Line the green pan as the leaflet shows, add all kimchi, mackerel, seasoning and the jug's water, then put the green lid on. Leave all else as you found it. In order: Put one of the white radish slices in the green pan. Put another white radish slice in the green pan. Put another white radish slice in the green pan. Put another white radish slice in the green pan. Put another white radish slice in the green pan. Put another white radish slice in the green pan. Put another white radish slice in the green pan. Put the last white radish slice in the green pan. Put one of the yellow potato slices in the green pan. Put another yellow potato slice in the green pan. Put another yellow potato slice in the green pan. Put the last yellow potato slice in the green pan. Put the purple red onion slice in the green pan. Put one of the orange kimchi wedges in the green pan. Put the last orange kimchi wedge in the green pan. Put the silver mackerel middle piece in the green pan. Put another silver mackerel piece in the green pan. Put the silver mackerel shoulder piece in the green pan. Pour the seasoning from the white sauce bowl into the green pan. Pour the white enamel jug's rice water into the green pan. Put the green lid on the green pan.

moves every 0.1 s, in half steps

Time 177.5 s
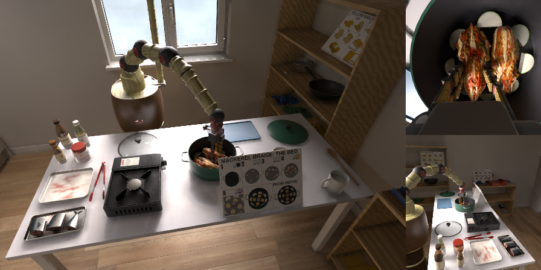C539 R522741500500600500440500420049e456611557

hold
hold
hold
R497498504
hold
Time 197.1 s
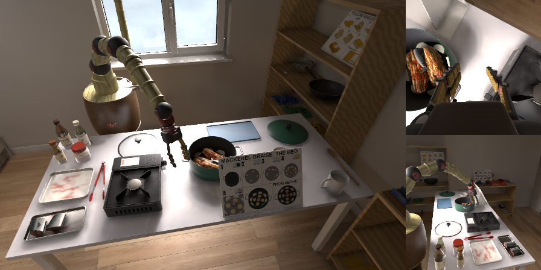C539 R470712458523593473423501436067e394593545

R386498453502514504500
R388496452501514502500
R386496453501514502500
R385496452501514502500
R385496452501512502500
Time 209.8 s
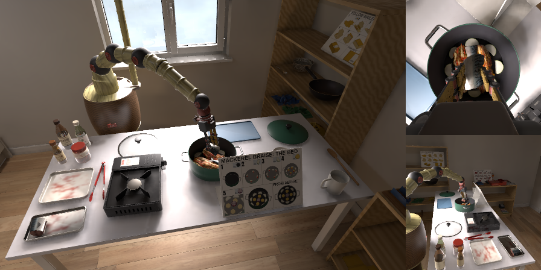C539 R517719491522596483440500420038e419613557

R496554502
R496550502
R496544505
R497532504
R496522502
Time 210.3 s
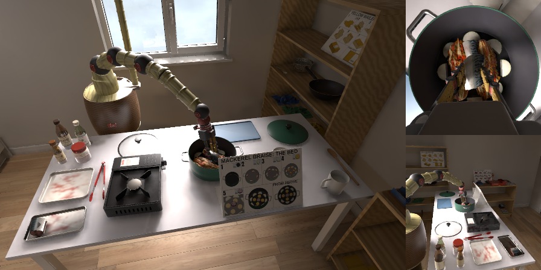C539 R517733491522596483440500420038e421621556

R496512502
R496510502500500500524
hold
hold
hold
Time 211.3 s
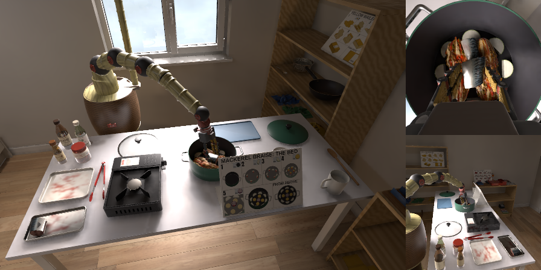C539 R517736491522596483440500420062e422624556

hold
R497488504
R497480504
R496462502
R495448503
R496428500
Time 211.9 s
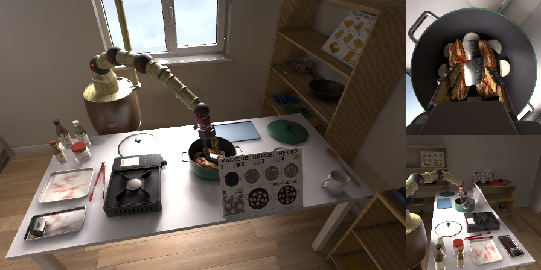C539 R517729491522596483440500420062e421619557

R490418498500500500506
R472422490500502500500
R449438479500504500500
R421462464500506500500
R397482454500510500500
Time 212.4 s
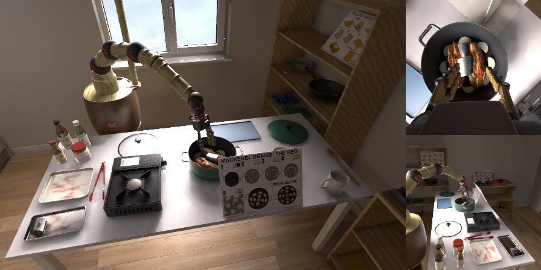C539 R506713486522596482438500422068e413603556

R385494447500510500500
R384494445500510500500
R384496445500510500500
R383496448501512502500
R383496448501512502500
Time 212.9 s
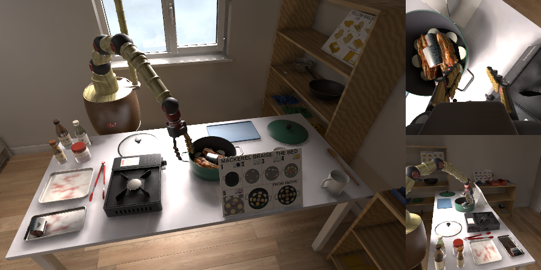C539 R475712471521596480430501428068e397591550

R382496446500510500500
R382496446498510501500
R382496446498510501500
R384496445498510501500
R384496445500512500500
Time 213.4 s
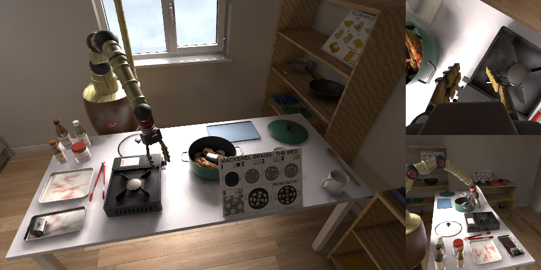C539 R444712456520595478424501435068e381586543

R382498446501512502500
R382498446499510503500
R385498447498510501500
R384496445498512501500
R382496446498512501500
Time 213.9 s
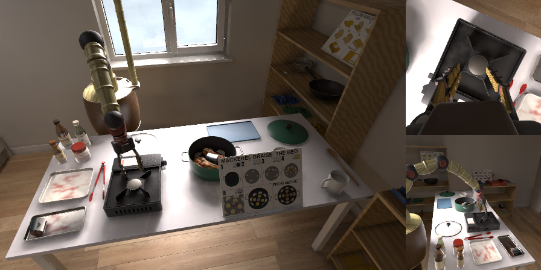C539 R413713440517596476417501444068e366585537

R382496446500510500500
R384496445500510500500
R384496445498512501500
R384498445498512501500
R383498448498510501500
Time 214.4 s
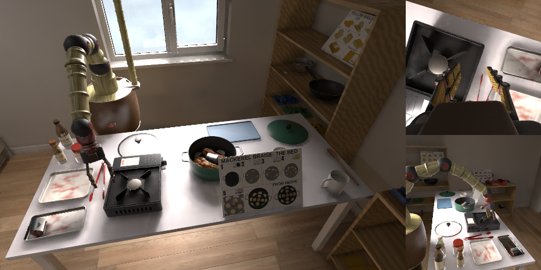C539 R381713425515595474412501452068e351588529

R383502448498510501500
R384504445498512501500
R387514446498512501500
R387522448498510501500
R388526450498510501500
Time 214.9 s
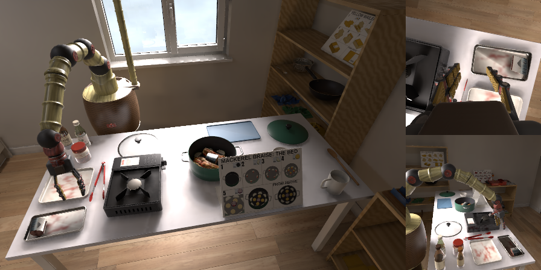C539 R353716411513595473408501460068e337597521

R388528450498512501500
R390528449498512501500
R393528450498510501500
R399526453496510502500
R409524459496510502500
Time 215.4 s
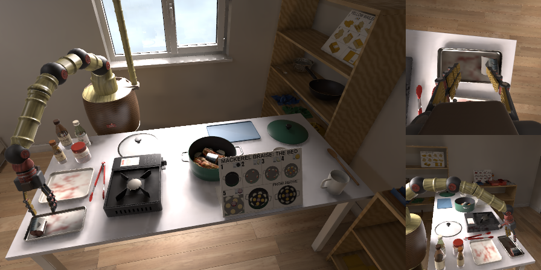C539 R320725396510595471405501470068e322616512

R432516470
R459508483498504501500
R484500495
hold
hold
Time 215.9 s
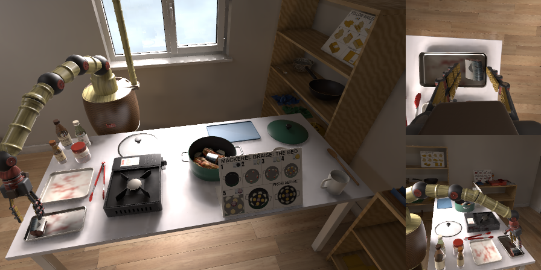C539 R310728391509595471404501473068e317625510

R502496504
hold
hold
R504496503
R505496504
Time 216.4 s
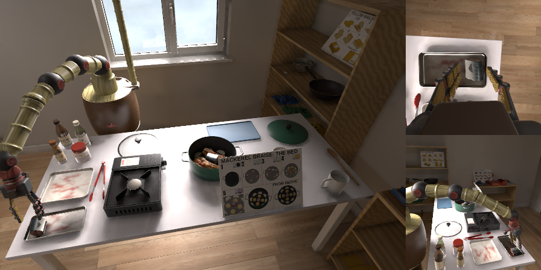C539 R310728391509595470404500473068e317625510

R505496506
hold
hold
hold
R503502501
R504512500
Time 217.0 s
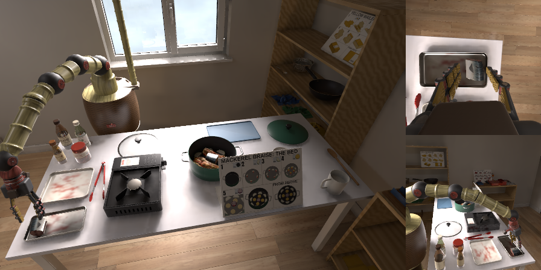C539 R310729391509595470404500473068e317625510

R505526502
R507536501
R507542501498502501500
R505542502
R502536504
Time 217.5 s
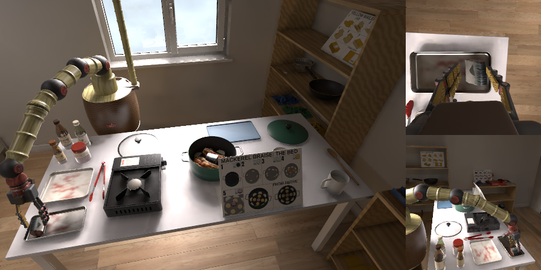C539 R312739390508595470403500474068e318633508

R500530504
R500520504
R503514505
hold
hold
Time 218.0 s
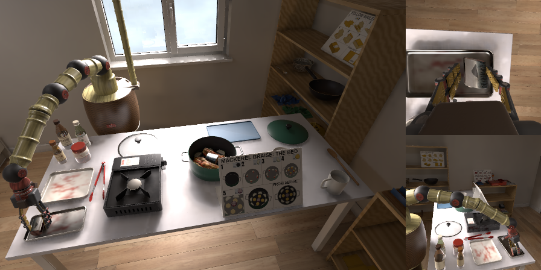C539 R311745390508595470403500474068e318638508

hold
R502498504500500500471
hold
hold
hold
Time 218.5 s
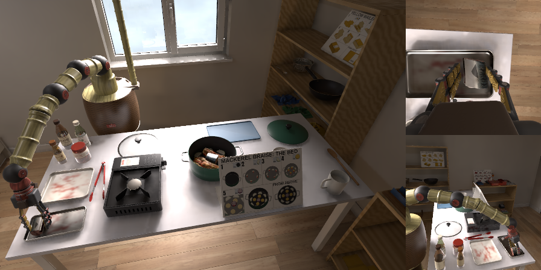C539 R311745390508595470403499474067e318638508

hold
hold
hold
R503498505
hold
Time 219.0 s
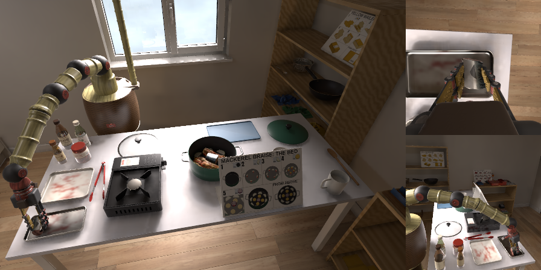C539 R311745390507595470403499474042e318638508

hold
R503494505
R503486505
R505470506
R512450510499498498500
R525436518499496498500
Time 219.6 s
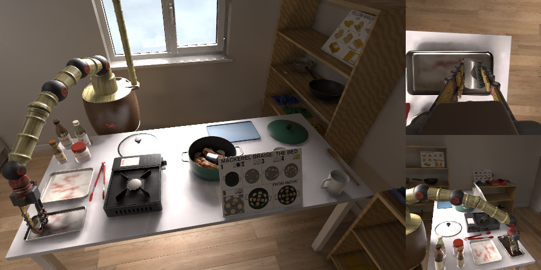C539 R313740390508595470404500474041e318632508

R543436532500494500500
R563444539502494499500
R576454546502492499500
R583460552502490499500
R584462553500490500500
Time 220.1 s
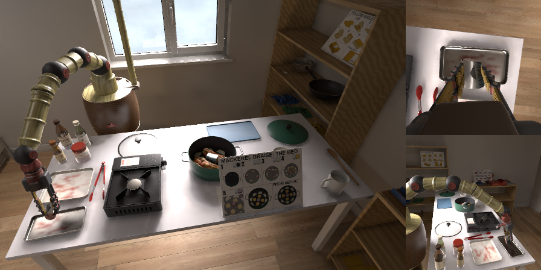C539 R327728399510595470405500468041e327611515

R585460551500492500500
R583460552503492501500
R582460550503490501500
R583462552502490499500
R585464551502492499500
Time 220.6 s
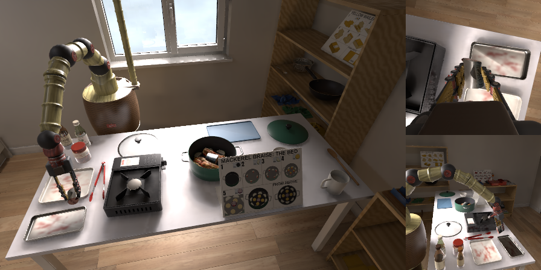C539 R352718414512595471409500460041e338594523

R583468552502492499500
R583474552502490499500
R584482553502490499500
R586490552502492499500
R587494554501492497500
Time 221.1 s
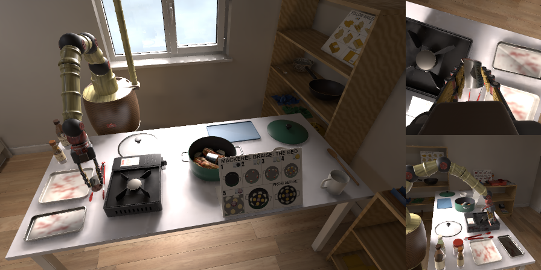C539 R375713428515595473412500453041e349585531

R587496554499490498500
R587494554500490500500
R586494552502492499500
R584496553502492499500
R585498555502490499500
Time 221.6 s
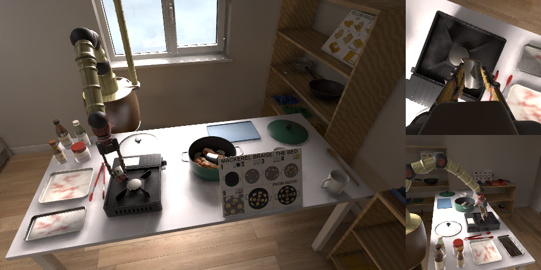C539 R400713442517595474416500446041e360581538

R585494555499490498500
R584494553499490498500
R584494553502492499500
R586494552502492499500
R587494554499490498500
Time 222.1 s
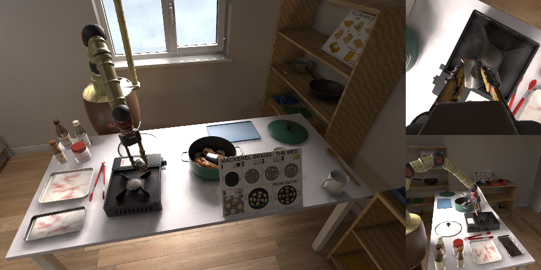C539 R424712456519595476421500439041e371579545

R585496555499490498500
R585494555502492499500
R586494552502492499500
R586494552501490497500
R585496555499490498500
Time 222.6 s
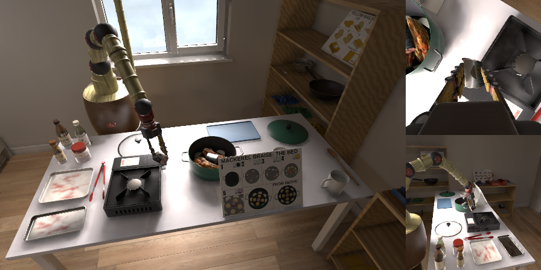C539 R448712471521595477426500432041e382580551

R584494553499492498500
R584494553502492499500
R585494555502490499500
R587496554499490498500
R587496554499490498500
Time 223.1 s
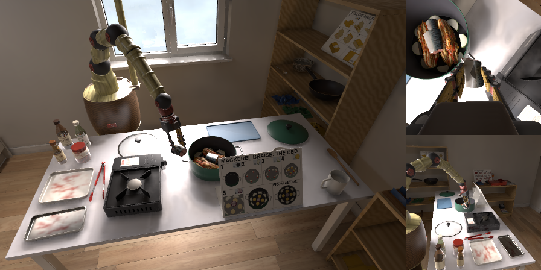C539 R472712485523595479432500427041e394583558

R585494555499492498500
R584494553502492499500
R583494552502490499500
R579496549499490498500
R562496542499494498500
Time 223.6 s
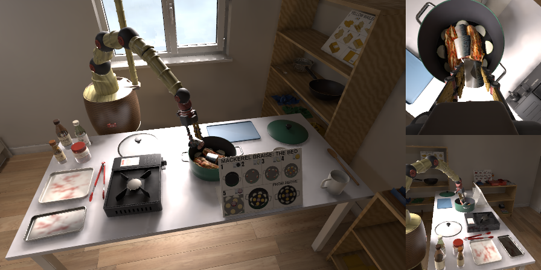C539 R493712497524595481438500422041e406589564

R544492529501496497500
R523492518
hold
hold
hold
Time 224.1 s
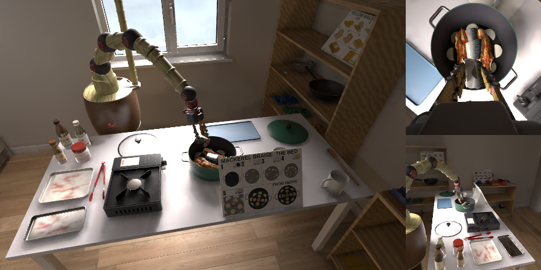C539 R502712503525595482440501420041e409591565

hold
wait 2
R496496500
R494496501
hold
R496494502
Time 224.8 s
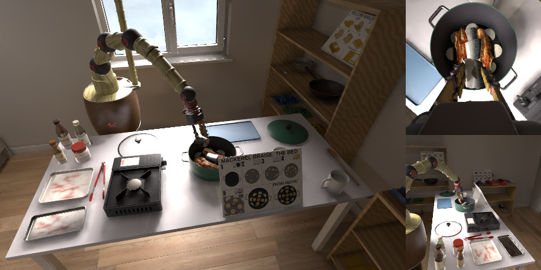C539 R501712503525595482440501420041e409590565

hold
hold
R498506501
R496520502
R496542502498500501500
R498556501
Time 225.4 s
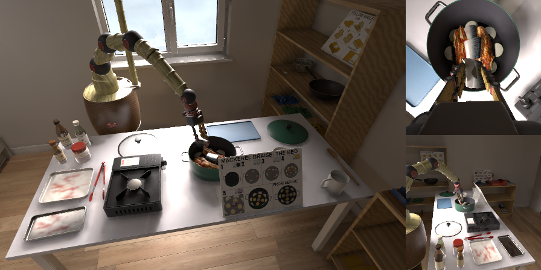C539 R501716503525595482440501420041e410594564

R498562501
R498558501
R496546502
R496534502
R498520501
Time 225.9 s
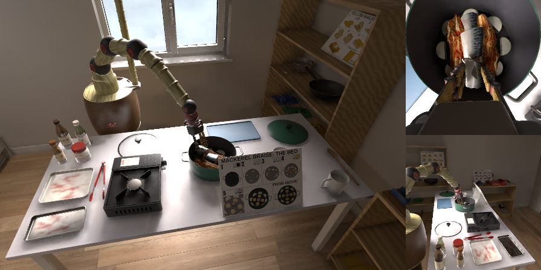C539 R501733502524595481440500420041e414603562

R496512502499500498527
R496504502
hold
hold
hold
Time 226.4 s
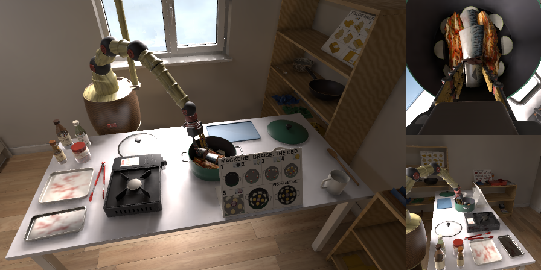C539 R501735502525595481440500420052e414604562

hold
hold
hold
hold
hold
R498490501
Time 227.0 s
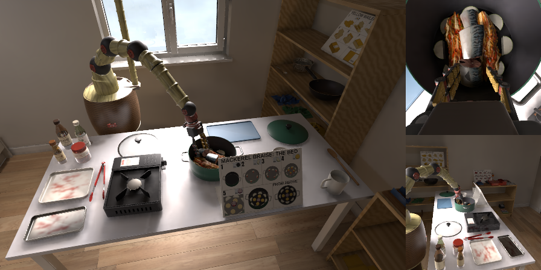C539 R501735502525595481440500420068e414604562

R499482503
R497466504
R497452504
R498434501
R494426501499500503470
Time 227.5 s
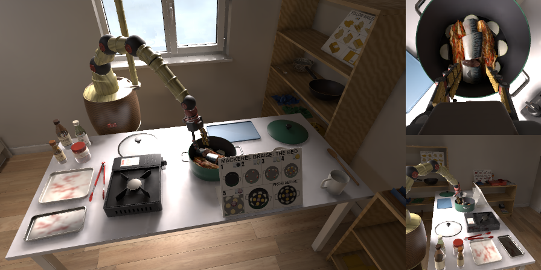C539 R501724503525595481440500420068e412598563

R480424492501502506500
R461432486503504510500
R433452474506510515500
R407470465507512521500
R392484457507514526500
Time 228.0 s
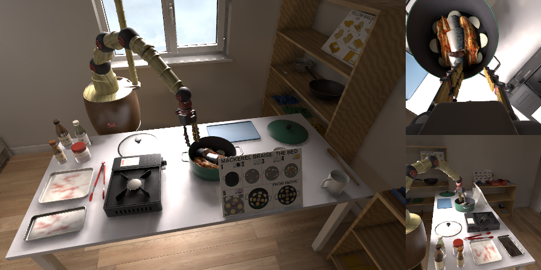C539 R485711496511598483435495424051e405588562

R387488455508516528500
R382490455508516529500
R382490455508516529500
R382492455508516529500
R382492455510516528500
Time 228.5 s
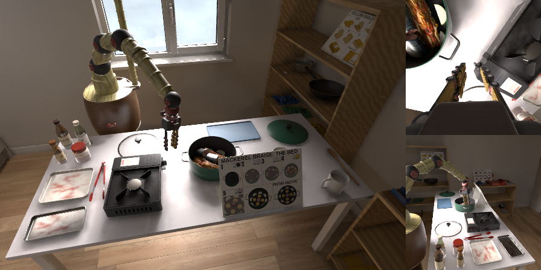C539 R454709484485598492427483433038e399588554

R382490455510518528500
R382490455510518528500
R382492455512516528500
R382490455513516529500
R383492457513516529500
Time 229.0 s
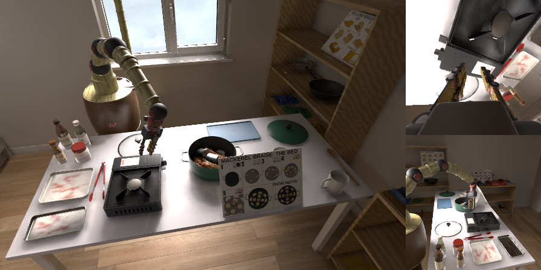C539 R427707472463593505424473441038e393594542

R385490456512516528500
R383490457512516528500
R383490457512514528500
R389492460513514525500
R403492465511512521500
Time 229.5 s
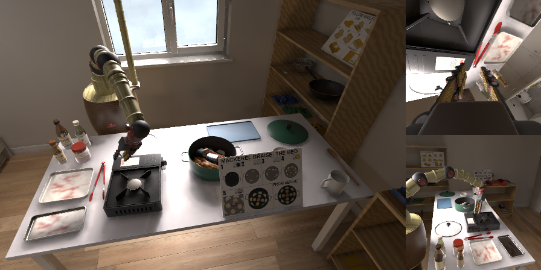C539 R394705459444579524423461449038e385607528

R429494476508508516500
R455496487506506511500
R478496496
R491498500500500504500
hold
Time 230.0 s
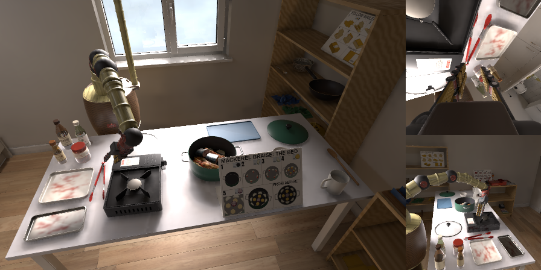C539 R386705456440574529424458450038e382613523

R497498504
hold
B500502500
R496496502 B500505500
B500510500
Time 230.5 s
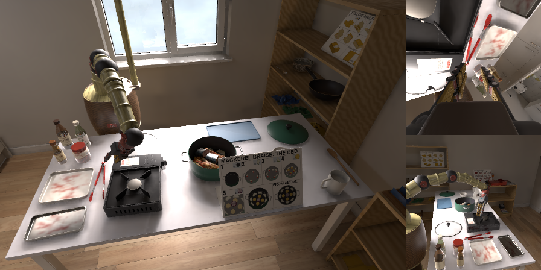C539 R387705456439574529425457450038e383614523

B500514500
B500518500
B500523500
B500527500
B500530500
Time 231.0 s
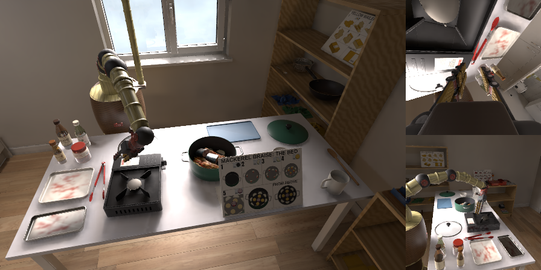C539 R398705458439574529425457450038e394614525

B500534500
B500538500
B500541500
B500544500
B500548500
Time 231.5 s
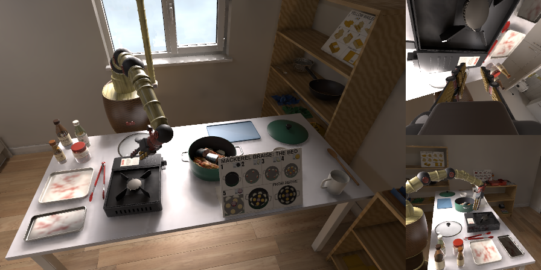C539 R421705462439574529425457450038e414614529

B500551500
B500554500
B500557500
B500559500
B500561500
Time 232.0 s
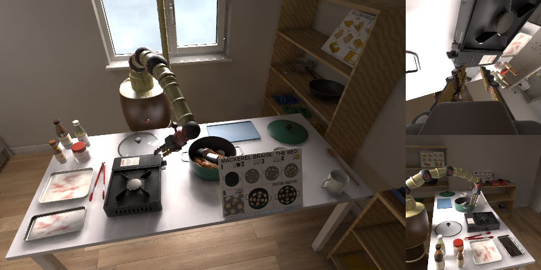C539 R451705468439574529425457450038e444614534

B500563500
B500565500
B499567500
B499569500
B500570500
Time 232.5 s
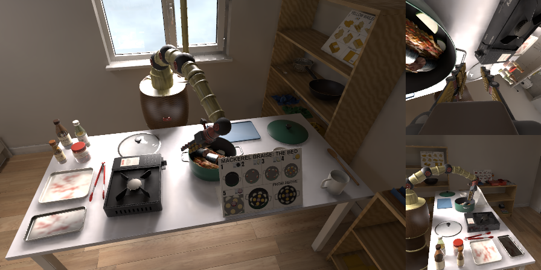C539 R487705474439574529425457450038e479614540

B500571500
B500571500
B500571500
B500572500
B500572500
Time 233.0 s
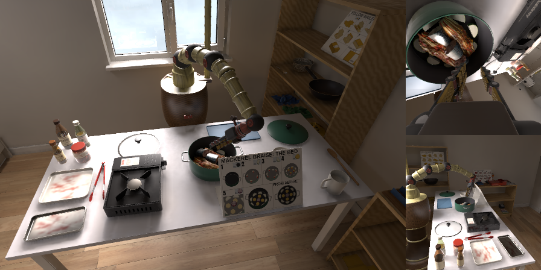C539 R525705481439574529425457450038e517614547

B500572500
B500571499
B500570499
B500569500
B500568500
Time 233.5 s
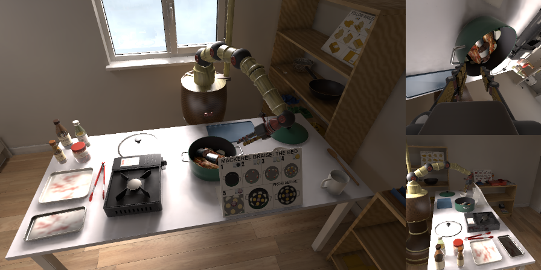C539 R562705487439574529425457450038e554614553

B500567500
B500565500
B500563500
B500561500
B500559500
